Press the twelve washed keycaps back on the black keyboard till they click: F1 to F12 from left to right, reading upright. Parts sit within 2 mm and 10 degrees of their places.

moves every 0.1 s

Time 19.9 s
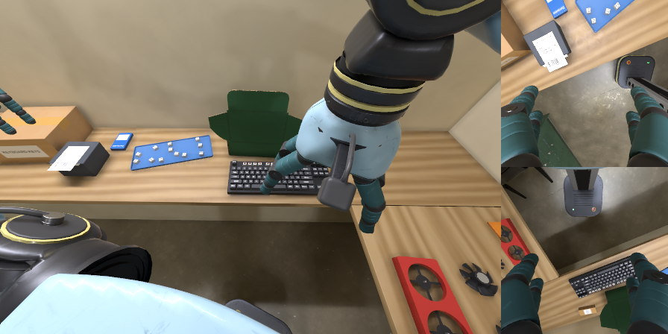C551 R523557285500600500408500540112t519434631i519566631m481566631r481434631e593524262 L365564335500600500592500460112t519566631i519434631m481434631r481566631e389522264

R501500498 L501499498t500499500i500501500m500501500r500499500
R507500495e505497495 Lt500488500i500512500m500512500r500488500
R516500491e513494486
R529499485e525495476 Lt500489500i500511500m500511500r500489500
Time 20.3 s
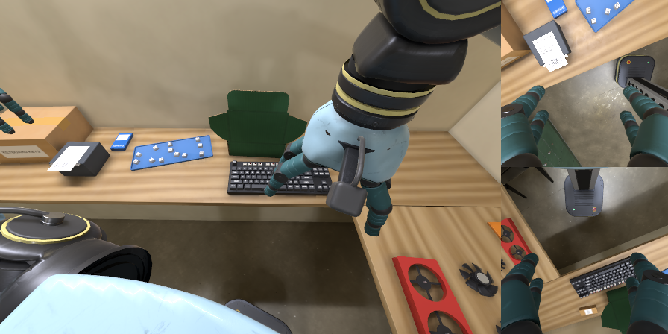C551 R525558284500600500408500540112t519434631i519566631m481566631r481434631e594523260 L365564335500600500592500460095t519555631i519444631m481444631r481556631e389522263

R542499479e534501469 Lt500489500i500511500m500511500r500489500
R552499475 Lt500489500i500511500m500511500r500489500
R557500472e542511458 Lt500489500i500511500m500511500r500489500
R559500472e541509450 Lt500489500i500511500m500511500r500489500
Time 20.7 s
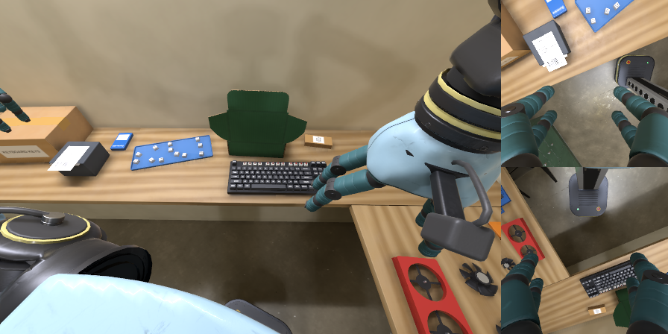C551 R540557278499600500408499540112t519434631i519566631m481566631r481434631e606525250 L365564335500600500592500460071t519543631i519455631m481455631r481545631e389522264

R559500471e538511446 Lt500489500i500511500m500511500r500489500
R554499473e532512449 Lt500489500i500511500m500511500r500489500
R546499476e525514457 Lt500488500i500511500m500511500r500489500
R533500482e516511469 Lt500488500i500512500m500512500r500488500
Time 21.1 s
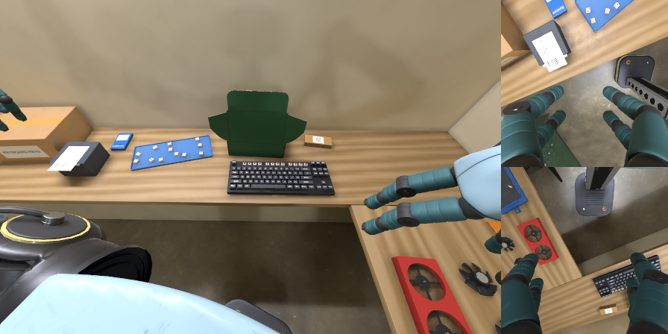C550 R555558271499600501408499540112t519434631i519566631m481566631r481434631e617528235 L364564335500600500592500460045t519529632i519468632m481468632r481532632e389522264

R520500489 Lt500488500i500512500m500512500r500488500
Lt500494500i500511500m500511500r500489500
Lt500496499i500506499m500506499r500494499
Lt500497499i500503499m500503499r500497499
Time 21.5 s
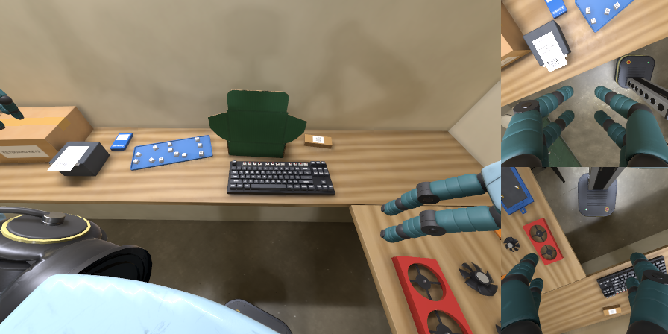C550 R559557269500600500408500540112t519434631i519566631m481566631r481434631e619530230 L364564336500600500592500460026t519520631i519478631m481478631r481522631e389522264

Lt500494499i500507498m500507498r500493498
Lt500500501i500502500m500502500r500498500
Lt500501500
hold
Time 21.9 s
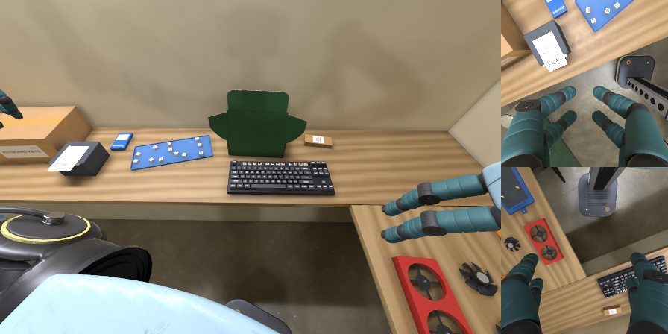C550 R559557269500600500408500540112t519434631i519566631m481566631r481434631e619530230 L364564335500600500592500460021t519518631i519481631m481481631r481518631e389522264

R502500497 L501498497t500501500
L501498497
hold
hold
hold
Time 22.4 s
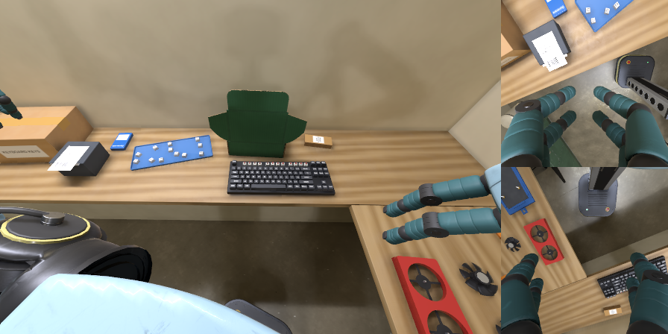C550 R559557269500600500408500540112t519434631i519566631m481566631r481434631e619530230 L365564335500600500592500460022t519519631i519481631m481481631r481519631e389522264

R501499498
L501499498
hold
B504503493
B512508478
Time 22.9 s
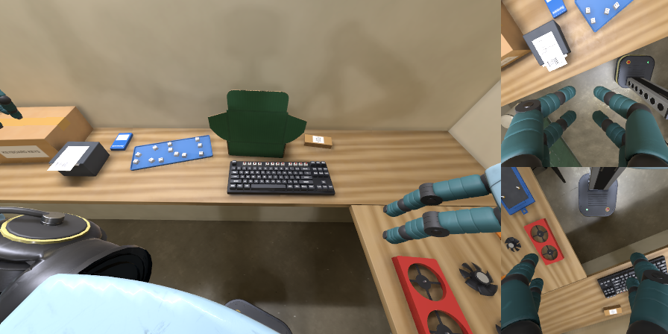C550 R559557269500600500408500540112t519434631i519566631m481566631r481434631e619530230 L365564335500600500592500460022t519519631i519481631m481481631r481519631e389522264

B520513462
B522515457
B517512466
B509506483
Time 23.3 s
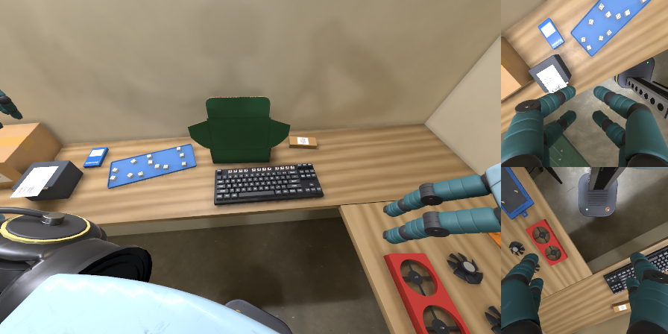C551 R559557268500600499408500540112t519434631i519566631m481566631r481434631e619530228 L365564335500600499592500460022t519519631i519481631m481481631r481519631e389522262

hold
hold
hold
hold
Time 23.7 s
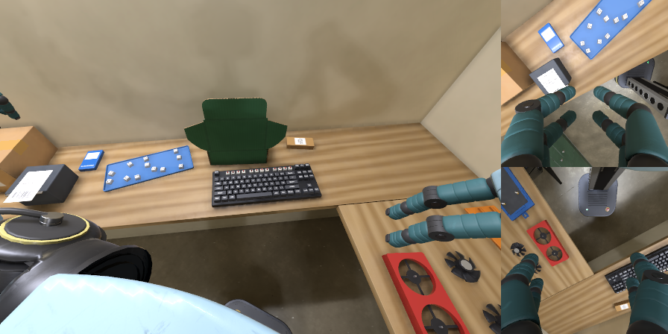C550 R560557268500600500408500540112t519434631i519566631m481566631r481434631e619530229 L365563334500600500592500460022t519519631i519481631m481481631r481519631e389522263

hold
hold
hold
hold
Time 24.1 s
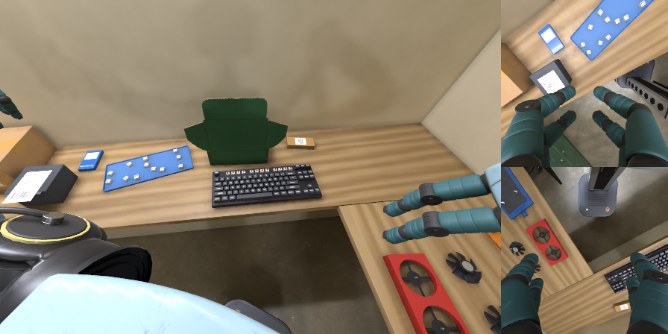C551 R559557268500600499408500540112t519434631i519566631m481566631r481434631e619530229 L365564335500600499592500460022t519519631i519481631m481481631r481519631e389522262

hold
hold
hold
hold
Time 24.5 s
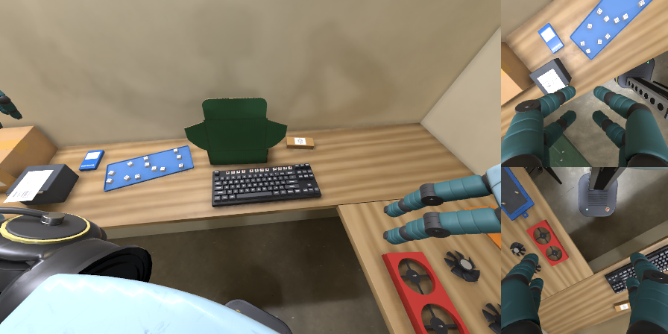C550 R559557269500600500408500540112t519434631i519566631m481566631r481434631e619530230 L365563335500600500592500460022t519519631i519481631m481481631r481519631e389522264

hold
R501505498e500505500 L501504498e500505500
R501512497e500513500 L501511497e500513500
R501522496e500522500 L501521496e500522499
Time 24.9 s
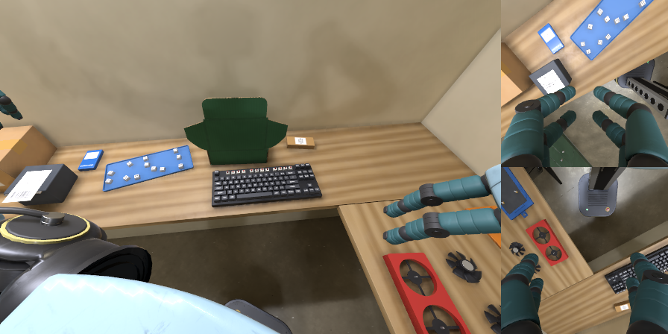C551 R559557268500600500408500540112t519434631i519566631m481566631r481434631e619531229 L365564335500600500592500460022t519519631i519481631m481481631r481519631e389522263

R501531498e501529500 L501530498e499528500
R501535499e501531500 L500534499e499530499
R500533499e501530500 L500533499e499530500
R501531499e500529500 L500530498e500529499
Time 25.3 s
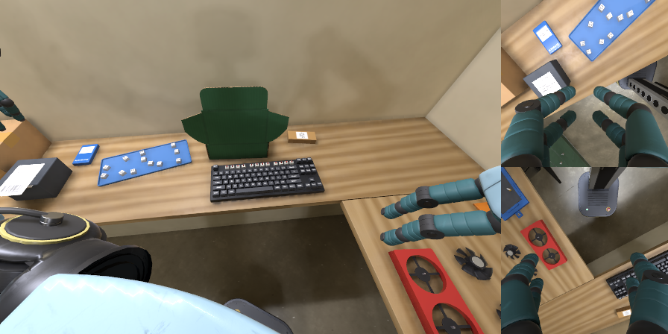C551 R559559269500600500408500540112t519434631i519566631m481566631r481434631e619531229 L365565335500600500592500460022t519519631i519481631m481481631r481519631e389522263

R501528498e500529500 L501527498e500529500
R501528497e500529500 L501527497e500529500
R501526497e499528500 L501525498e501528501
R500521498e498525501 L501520498e501526502
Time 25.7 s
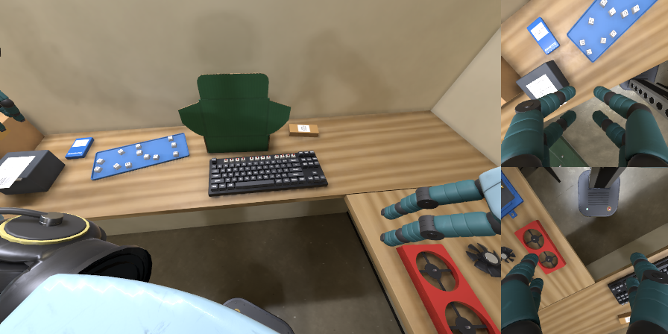C550 R559559268500600500408500540112t519434631i519566631m481566631r481434631e620531229 L365565335500600500592500460022t519519631i519481631m481481631r481519631e389522263

L500512499
hold
hold
hold
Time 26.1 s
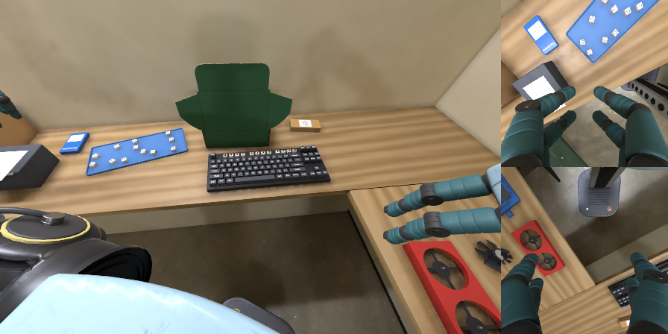C551 R559557268500600500408500540112t519434631i519566631m481566631r481434631e619530229 L365563335500600500592500460022t519519631i519481631m481481631r481519631e389522263

hold
hold
hold
R501500499 L512503499499506501500
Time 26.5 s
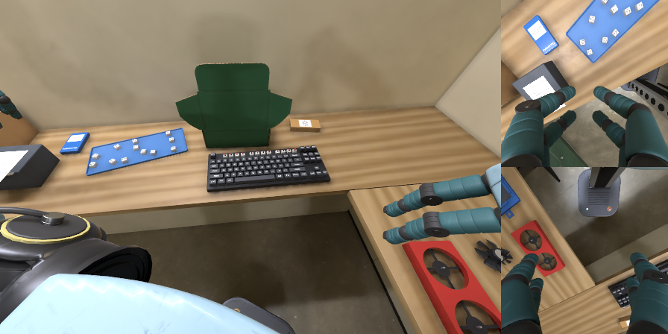C550 R559557269500600500408500540112t519434631i519566631m481566631r481434631e619530230 L365564335500600500592500460022t519519631i519481631m481481631r481519631e389522264

L524506499498512502500
L544512499496522503500
L560517499495531504500
L574523500494539505500
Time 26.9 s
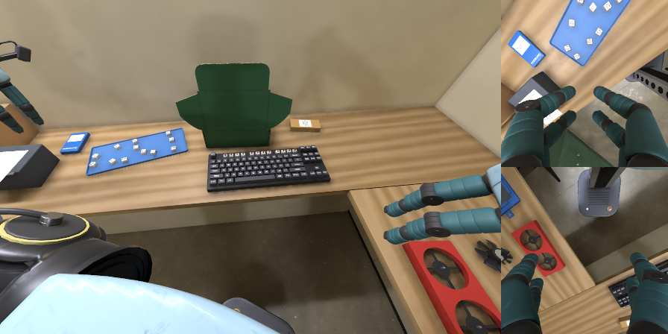C550 R559557269500600500408500540112t519434631i519566631m481566631r481434631e619530230 L377567336496600496580501440022t519519631i519481631m481481631r481519631e389521262

L582526501493544506500
L586528502494546507500
L588528503494548508500
L588528503495548508500
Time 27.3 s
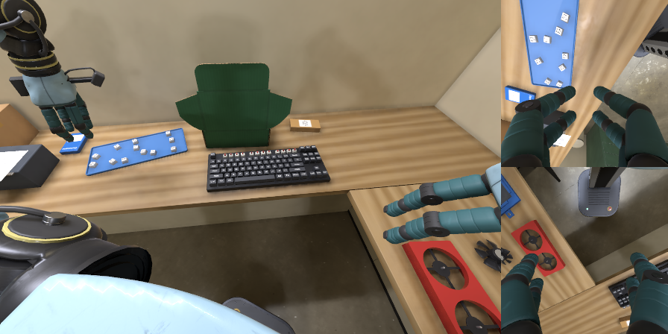C550 R559557269500600500408500540112t519434631i519566631m481566631r481434631e619530230 L402576337485599494543501410022t519519631i519481631m481481631r481519631e389522266

L587529504496549508500
L585529505498548509500
L583529506500548509500e510524557
L580528508501547508500e521507555
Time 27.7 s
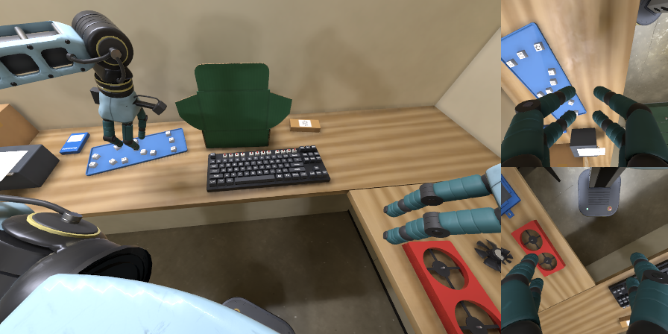C551 R559557268500600500408500540112t519434631i519566631m481566631r481434631e619530230 L424583340473596500500500400022t519519631i519481631m481481631r481519631e390528281

L578528509502547508500e534485549
L578529511503547507500
L579529512504548507500
L580530514505549506500
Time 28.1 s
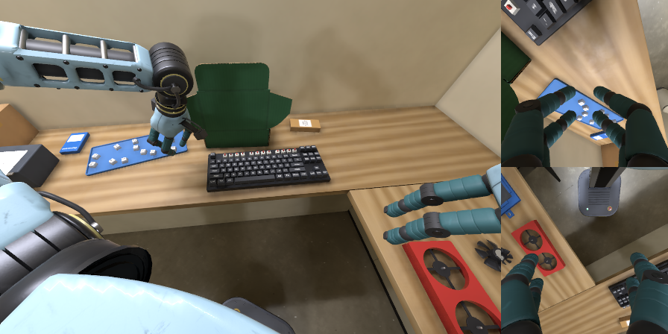C551 R559557268500600500408500540112t519434631i519566631m481566631r481434631e619530230 L449592345467592519449499414022t519519631i519481631m481481631r481519631e402521296

L579531516506550505500
L578531519507550504500e555493537
L575530521508550503500e546509536
L569526521508546502500e537516532
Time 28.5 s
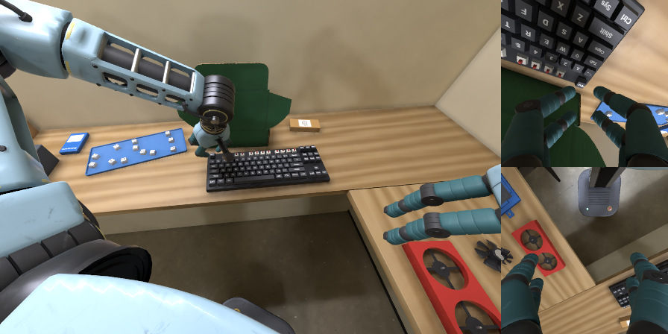C551 R559557268500600500408500540112t519434631i519566631m481566631r481434631e618530229 L472601352476589540413499450022t519519631i519481631m481481631r481519631e419516308

L560521520507541501500e530515524
L547513517506533500500e522510516
L535506514505525500500e515506510
L522502513504517499500
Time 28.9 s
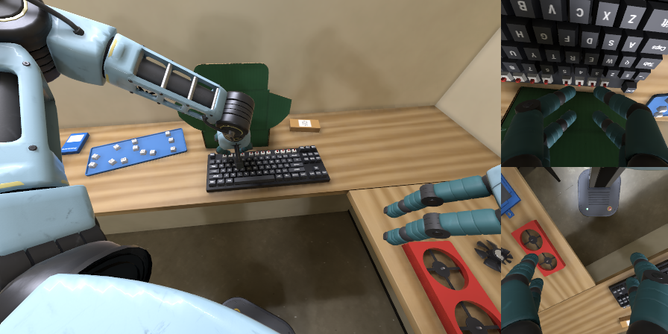C551 R559557268500600500408500540112t519434631i519566631m481566631r481434631e618530229 L486606357488586550402499479022t519519631i519481631m481481631r481519631e428520314

L510500514
L503500516
L499499516
L498500516
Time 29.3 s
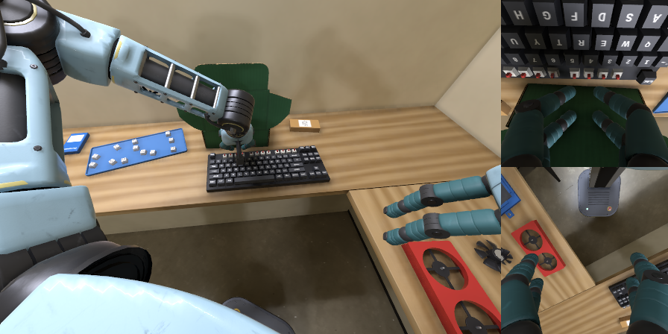C551 R559557268500600500408500540112t519434631i519566631m481566631r481434631e619530229 L489606362493585552401500487022t519519631i519481631m481481631r481519631e428521315

L498499515
L498499515
L497499515
L498499512
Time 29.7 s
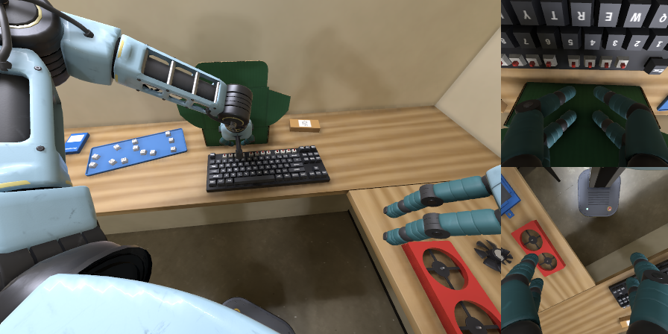C551 R559557268500600500408500540112t519434631i519566631m481566631r481434631e619530229 L488606367493585552401500487022t519519631i519481631m481481631r481519631e429521315

L498499506
L500496495
L501493484
L501492483
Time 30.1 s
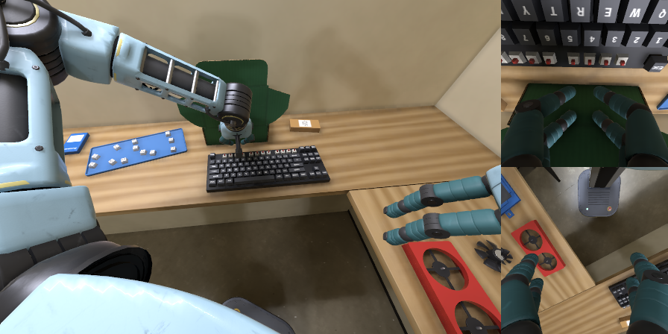C551 R559557268500600500408500540112t519434631i519566631m481566631r481434631e619530229 L488605367494585552401500487022t519519631i519481631m481481631r481519631e428521315

hold
hold
L500499497
hold
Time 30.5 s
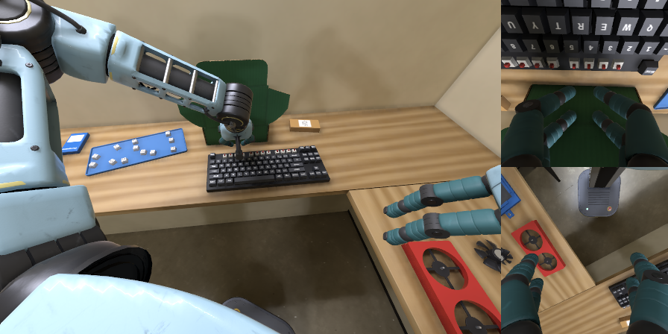C551 R559557268500600500408500540112t519434631i519566631m481566631r481434631e619530229 L488604364494585552401500487022t519519631i519481631m481481631r481519631e428520314

hold
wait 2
L499499499
L498500500
hold
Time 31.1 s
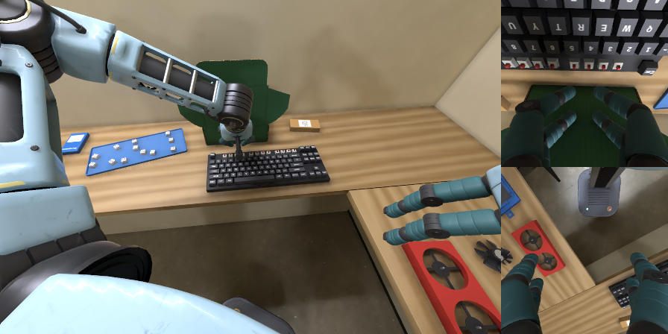C551 R559557268500600500408500540112t519434631i519566631m481566631r481434631e619530229 L488604364494585552401500487022t519519631i519481631m481481631r481519631e428520314

hold
hold
hold
L492499493497494500500
L482499486493488499500
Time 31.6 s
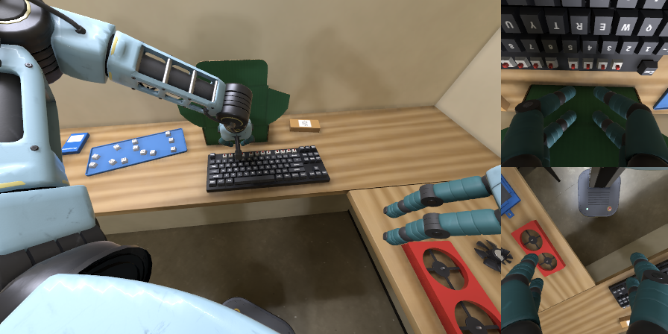C551 R559557268500600500408500540112t519434631i519566631m481566631r481434631e619530229 L488604364493585552401500486022t519519631i519481631m481481631r481519631e428520314

L467499478488478498500e479504493
L454499473484470496500e467509490
L441499472480462492500
L432499474478457489500
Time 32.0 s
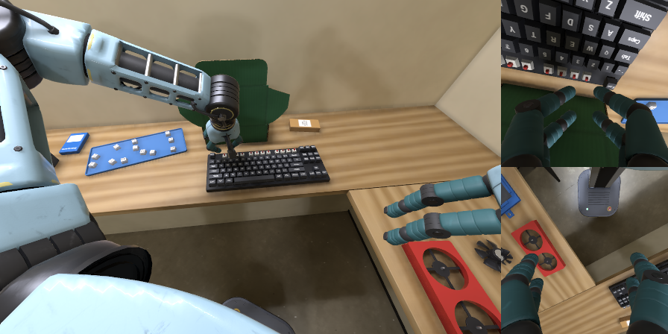C551 R559557268500600500408500540112t519434631i519566631m481566631r481434631e618530229 L476604357485592537408501461022t519519631i519481631m481481631r481519631e418522311

L426499479478454486500
L423499485479453484500
L421499493481453481500
L419500500483453479500
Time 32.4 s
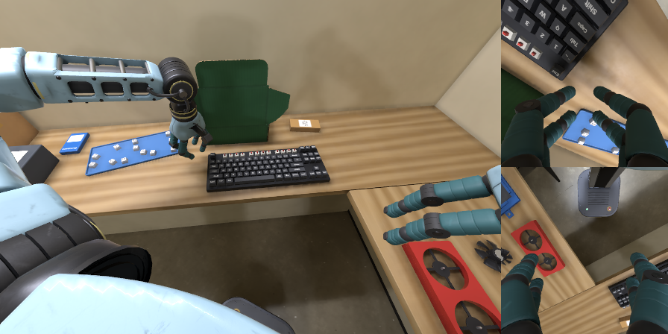C551 R559557268500600500408500540112t519434631i519566631m481566631r481434631e619530229 L453603352491599510437502422022t519519631i519481631m481481631r481519631e398535300

L418502508486453477500e459602458
L418504513488454476500e478599464
L421506517491457478500
L427507518493462481500
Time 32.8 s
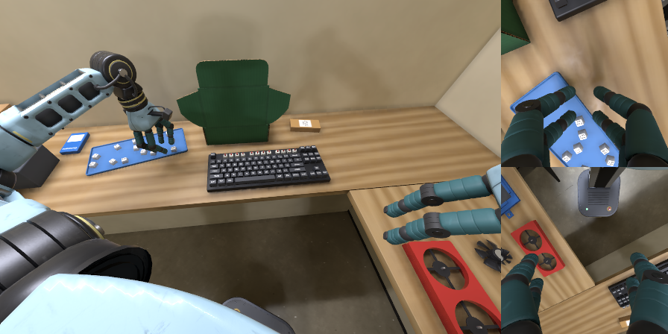C551 R559557268500600500408500540112t519434631i519566631m481566631r481434631e619530229 L433603355512599499475502403022t519519631i519481631m481481631r481519631e389564288

L441506516496469485500
L456505513498477489500
L472503508500485494500
hold
